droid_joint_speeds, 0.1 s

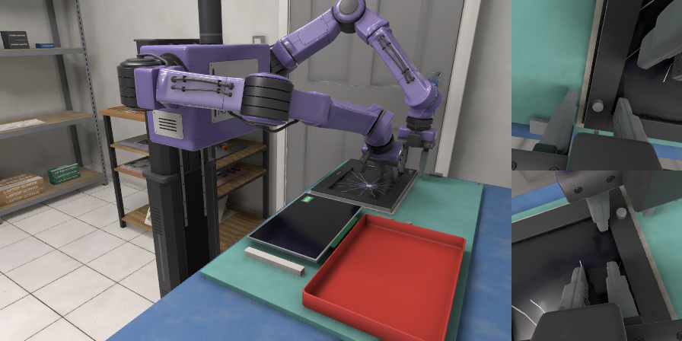R joints 88 -7 74 68 -65 -44 -3, 478 247 39, 6 60 -80, 100 -10 0, 24. L joints 134 26 10 95 -24 -52 -58, 526 317 39, 0 0 -100, -100 -4 0, 43. Torso joints 713. Base. Camera 738 -746 400, -55 76 -35, 81 59 -1

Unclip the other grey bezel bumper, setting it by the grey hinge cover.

[0.00, 0.00, 0.00, 0.00, 0.00, 0.00, 0.00, 0.75, 0.00, 0.00, 0.00, 0.01, 0.00, 0.01, 0.00, 0.97, 0.000, 0.000, 0.000, 0.00]
